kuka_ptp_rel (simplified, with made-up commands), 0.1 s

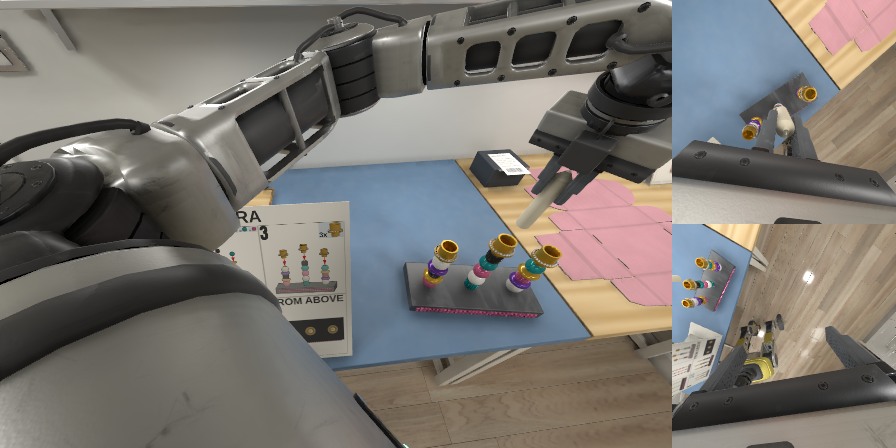R joints -9 137 38 86 -41 110 -154, 346 -312 523, 0 0 -100, 0 -100 0, 110. L joints 94 14 -78 84 -101 98 62, 509 18 291, 25 -2 -97, -9 -100 -1, 20. Torso joints 463. Base. Head 44 48. Camera 97 55 515, 48 47 -74, 70 -72 0

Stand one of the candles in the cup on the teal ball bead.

R: PTP_REL {A1 -0.02, A2 0.06, A3 0.03, A4 0.00, A5 0.04, A6 -0.02, A7 0.04}
L: PTP_REL {A1 -0.24, A2 -3.25, A3 -0.64, A4 -3.34, A5 -0.71, A6 -0.89, A7 0.00}
L: GRIP(9.4)
